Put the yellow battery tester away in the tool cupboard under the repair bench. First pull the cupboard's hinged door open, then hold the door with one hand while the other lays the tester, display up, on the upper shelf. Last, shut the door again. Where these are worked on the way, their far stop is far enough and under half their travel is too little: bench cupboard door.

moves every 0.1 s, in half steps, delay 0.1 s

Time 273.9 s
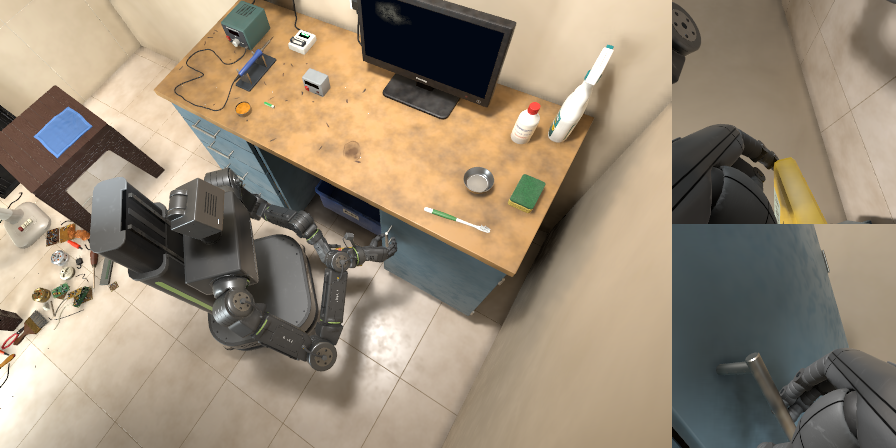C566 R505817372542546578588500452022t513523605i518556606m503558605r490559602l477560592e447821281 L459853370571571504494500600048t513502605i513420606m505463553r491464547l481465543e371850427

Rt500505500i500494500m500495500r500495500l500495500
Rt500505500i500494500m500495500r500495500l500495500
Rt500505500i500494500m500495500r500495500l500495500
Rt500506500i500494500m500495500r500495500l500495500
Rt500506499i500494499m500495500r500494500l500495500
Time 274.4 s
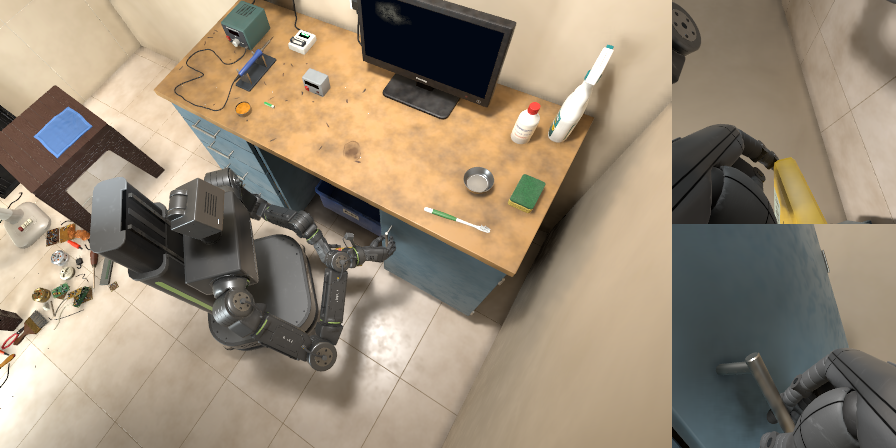C566 R505817372542546578588500452007t513530605i518548606m503551605r490551602l477553592e447821281 L459853370571571504494500600048t513502605i513420606m505463553r491464547l481465543e371850427

Rt500505499m500495500r500499500l500495500
R493500490500496500500m500495500r500500499l500495500
R487500478500492500500t500501500i500499500m500500499r500497499l500494500
R479498459500488500500t501512495i499493497m500498498r500496499l500495500
R471498438500484500500t502523489i499486494m500493496r500496499
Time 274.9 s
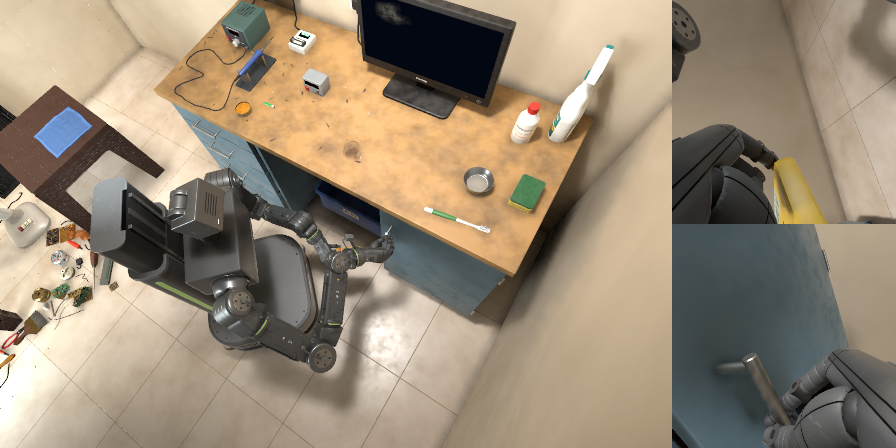C566 R504817371541546579589500454000t513534605i518545606m503546606r489550603l476545592e446821279 L459854370570571504494500600048t513502605i513420606m505463553r491464547l481465543e371850427

R465498417500480500500t503530483i498482491m501490494r501495498e453454387
R463498400500478500500t503528484i497485492m501491495e440434371
R464498384500478500500e424412361
R467498371500478500500t505527485e412390363
R474498363500480500500i498487494e404372374 L500500500
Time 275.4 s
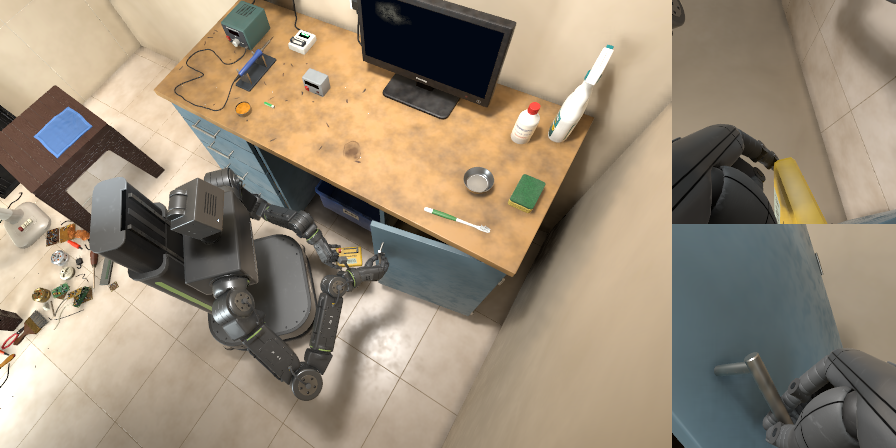C566 R498817355530546584594500466000t512537603i518541604m504544604r489549602l476541592e436811257 L459853370571571504494500600048t513502605i513420606m505463553r491464547l481465543e371850427

R481500360500482500500m500494497e403360394 L502498499
R490498360500484500500i498486493e410350418 L514482502
R499498360500484500500 L530464503
R509498361500484500500 L555446504500498500500e586490511
R516498362498482501500 L575434503500496500500e611482512
